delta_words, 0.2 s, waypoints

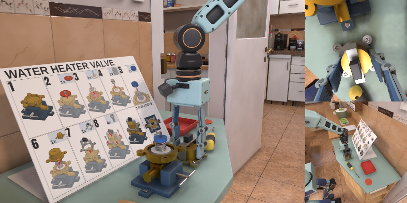R 86 281 650, 0 100 0, -83 0 56, 55. Base. Camera 1157, -1 23 97, 100 3 0

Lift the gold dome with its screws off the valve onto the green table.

R right 1 down 2 tipaway 0 close 10 B500500500
